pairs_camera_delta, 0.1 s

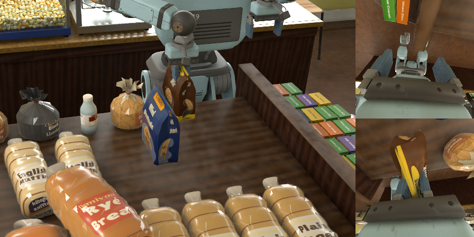R 9 -136 1744, -4 86 52, -96 11 -27, 23. L 292 -295 1886, -4 86 51, -95 12 -28, 94. Camera 941, 4 -86 -51

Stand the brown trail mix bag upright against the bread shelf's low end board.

R: position x=+0 y=-1 z=+0 grip=-2 | L: position x=+0 y=+0 z=+0
